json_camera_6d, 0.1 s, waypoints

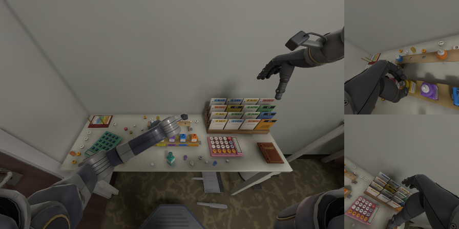R 342 -103 441, 0 67 74, 0 -74 67, 96, tips 15 -12 123, 21 106 124, 4 106 125, -13 107 122, -28 104 102. L -64 111 704, 0 67 75, 61 59 -53, 18, tips 15 -30 124, 24 -63 126, 6 -63 126, -10 -40 64, -21 -39 58. Base. Head 0 48. Camera 694, 0 -67 -74
{"right": {"position": [0.342, -0.103, 0.441], "rotation": [-1.000, -0.002, -0.001, 0.001, -0.743, 0.669], "gripper": 0.096, "thumb": [0.015, -0.012, 0.123], "index": [0.021, 0.106, 0.124], "middle": [0.004, 0.106, 0.125], "ring": [-0.013, 0.107, 0.122], "little": [-0.028, 0.104, 0.102]}, "left": {"position": [-0.064, 0.111, 0.704], "rotation": [0.796, -0.450, 0.404, 0.605, 0.595, -0.529], "gripper": 0.018, "thumb": [0.015, -0.030, 0.124], "index": [0.024, -0.063, 0.126], "middle": [0.006, -0.063, 0.126], "ring": [-0.010, -0.040, 0.064], "little": [-0.021, -0.039, 0.058]}, "base": [0.000, 0.000, 0.000], "head": [0.001, 0.837]}

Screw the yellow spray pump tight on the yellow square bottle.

{"right": {"position": [0.342, -0.103, 0.442], "rotation": [-1.000, -0.001, -0.001, 0.001, -0.743, 0.669], "gripper": 0.096, "thumb": [0.015, -0.012, 0.123], "index": [0.021, 0.106, 0.124], "middle": [0.004, 0.106, 0.125], "ring": [-0.013, 0.107, 0.122], "little": [-0.028, 0.104, 0.102]}, "left": {"position": [-0.064, 0.111, 0.706], "rotation": [0.999, -0.026, 0.029, 0.039, 0.745, -0.666], "gripper": 0.003, "thumb": [0.016, -0.046, 0.120], "index": [0.023, -0.055, 0.123], "middle": [0.006, -0.053, 0.122], "ring": [-0.010, -0.040, 0.060], "little": [-0.020, -0.040, 0.054]}, "base": [0.000, 0.000, 0.000], "head": [-0.015, 0.837]}
